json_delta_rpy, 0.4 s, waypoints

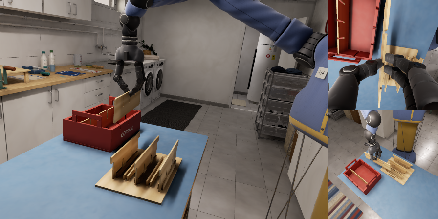R 873 -156 1116, -6 1 -100, -96 28 6, 0, tips 0 -11 176, 15 10 178, -15 9 178. Camera 847 785 1330, -12 -95 -29, -99 10 10

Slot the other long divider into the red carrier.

{"arm": {"position": {"x": 75.9, "y": -126.8, "z": -3.8}, "rotation": {"roll": -0.2, "pitch": 0.1, "yaw": 3.0}, "thumb": {"thumb_x": 0.0, "thumb_y": 19.4, "thumb_z": -9.9}, "index": {"index_x": 0.0, "index_y": -15.0, "index_z": -6.5}, "middle": {"middle_x": 0.0, "middle_y": -15.4, "middle_z": -7.4}}}
